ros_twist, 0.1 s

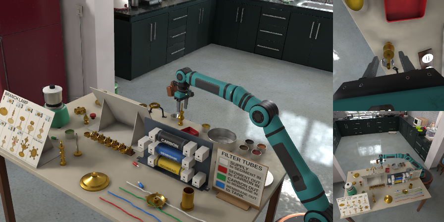R 917 -450 117, 0 0 -100, 47 88 0, 56. Base. Camera 485 1583 1173, 22 -86 -46, -96 -28 5

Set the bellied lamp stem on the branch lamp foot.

twist: {linear: {x: 0.000, y: 0.004, z: -0.068}, angular: {x: 0.00, y: 0.00, z: 0.00}}
gripper: {position: 0.056}
cmd_vel: {linear: {x: 0.000, y: 0.000}, angular: {z: 0.00}}
